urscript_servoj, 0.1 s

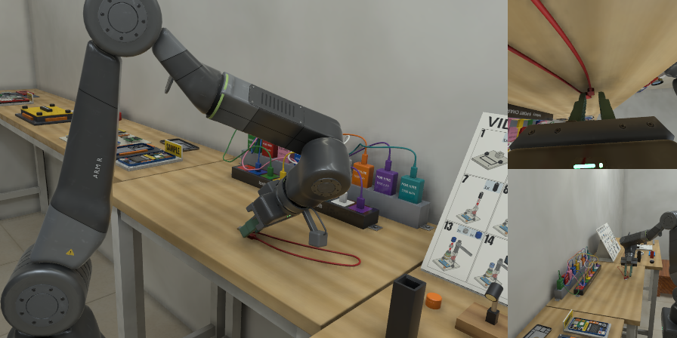R joints 29 25 87 37 95 53, 408 -98 22, -3 71 -70, -100 -4 0, 23. Torso joints 226. Base. Camera -130 -672 385, 65 70 -29, 74 -67 4
servoj([0.5060, 0.4303, 1.5243, 0.6517, 1.6507, 0.9202])
rq_move(202)
set_torso([0.226])
set_base([0.000, 0.000, 0.0000])

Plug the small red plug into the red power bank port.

servoj([0.5055, 0.4383, 1.5344, 0.6515, 1.6362, 0.9092])
set_base([0.000, 0.000, 0.0003])
